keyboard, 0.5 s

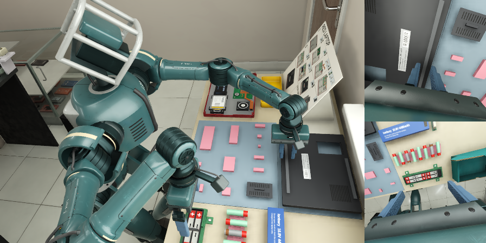R -74 612 390, -1 100 0, -21 0 -98, 110. L 242 805 690, 0 100 0, -98 0 21, 26. Base. Camera 866, -10 66 75, 99 15 0

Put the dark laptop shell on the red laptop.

L> f15
